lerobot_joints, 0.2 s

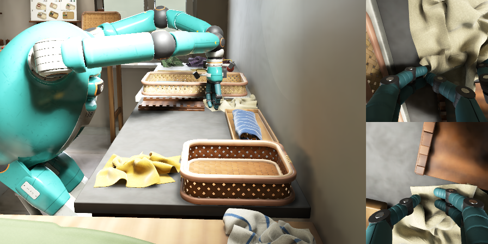R joints 129 14 -85 47 99 -88 -47, 582 104 17, 2 -5 -100, -28 96 -5, 22, tips 0 -20 144, 12 19 146, -12 20 146. L joints 133 67 -103 90 -75 79 -54, 582 235 37, 2 8 -100, -19 -98 -8, 0, tips 0 6 143, 12 -8 146, -12 -8 146. Torso joints 332. Base. Camera 531 -1445 391, -4 96 -27, 100 4 0
{"right_j1.pos": 129.0, "right_j2.pos": 13.9, "right_j3.pos": -85.2, "right_j4.pos": 46.5, "right_j5.pos": 99.1, "right_j6.pos": -88.2, "right_j7.pos": -46.8, "right_grip.pos": 18, "right_thumb_x.pos": 0.0, "right_thumb_y.pos": -19.6, "right_thumb_z.pos": 144.4, "right_index_x.pos": 11.5, "right_index_y.pos": 19.3, "right_index_z.pos": 145.6, "right_middle_x.pos": -11.5, "right_middle_y.pos": 20.1, "right_middle_z.pos": 145.9, "left_j1.pos": 132.9, "left_j2.pos": 67.0, "left_j3.pos": -102.9, "left_j4.pos": 89.6, "left_j5.pos": -75.3, "left_j6.pos": 79.2, "left_j7.pos": -54.4, "left_grip.pos": 0, "left_thumb_x.pos": 0.0, "left_thumb_y.pos": 6.0, "left_thumb_z.pos": 143.0, "left_index_x.pos": 11.5, "left_index_y.pos": -7.7, "left_index_z.pos": 145.8, "left_middle_x.pos": -11.5, "left_middle_y.pos": -8.1, "left_middle_z.pos": 145.8, "t1.pos": 331.5, "forward.pos": 0.0, "left.pos": 0.0, "turn_left.pos": 0.0}

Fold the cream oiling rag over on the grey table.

{"right_j1.pos": 128.8, "right_j2.pos": 14.2, "right_j3.pos": -85.3, "right_j4.pos": 46.9, "right_j5.pos": 98.9, "right_j6.pos": -88.2, "right_j7.pos": -46.8, "right_grip.pos": 17, "right_thumb_x.pos": 0.0, "right_thumb_y.pos": -17.2, "right_thumb_z.pos": 143.9, "right_index_x.pos": 11.5, "right_index_y.pos": 17.4, "right_index_z.pos": 145.6, "right_middle_x.pos": -11.5, "right_middle_y.pos": 18.2, "right_middle_z.pos": 145.8, "left_j1.pos": 132.9, "left_j2.pos": 67.0, "left_j3.pos": -102.8, "left_j4.pos": 89.6, "left_j5.pos": -75.3, "left_j6.pos": 79.3, "left_j7.pos": -54.5, "left_grip.pos": 0, "left_thumb_x.pos": 0.0, "left_thumb_y.pos": -5.2, "left_thumb_z.pos": 137.7, "left_index_x.pos": 11.5, "left_index_y.pos": 2.4, "left_index_z.pos": 141.2, "left_middle_x.pos": -11.5, "left_middle_y.pos": 2.8, "left_middle_z.pos": 141.0, "t1.pos": 331.5, "forward.pos": 0.0, "left.pos": -0.1, "turn_left.pos": 0.0}
